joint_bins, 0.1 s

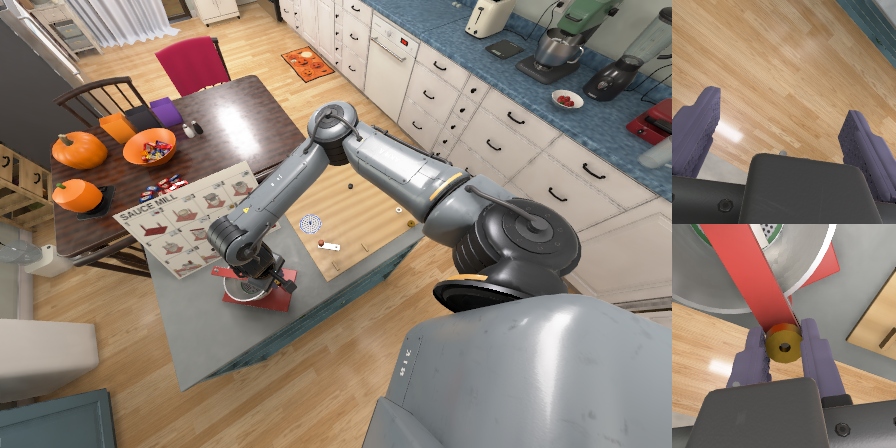R joints 83 28 -103 104 -75 -10 162, 422 -115 1063, 0 0 -100, 6 -100 0, 27. L joints -17 127 24 123 -72 31 141, 386 370 1331, 0 0 -100, 0 -100 0, 94. Torso joints 708. Base. Head -63 63. Camera 189 -56 1741, 21 -40 -89, -89 -45 0

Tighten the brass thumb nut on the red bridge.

128 128 128 128 128 128 128 103 128 128 128 128 128 128 128 255 128 128 128 128 128 128
